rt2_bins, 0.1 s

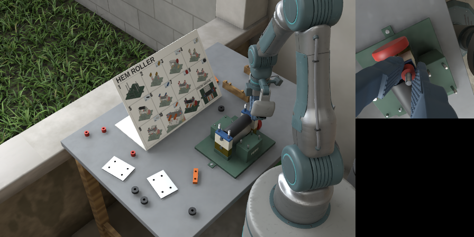R 366 -167 136, -7 5 -100, -80 59 9, 17. Base. Camera -291 669 1189, 56 -42 -72, -62 -78 -3

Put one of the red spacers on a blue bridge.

0 128 128 128 128 128 128 166 128 128 128
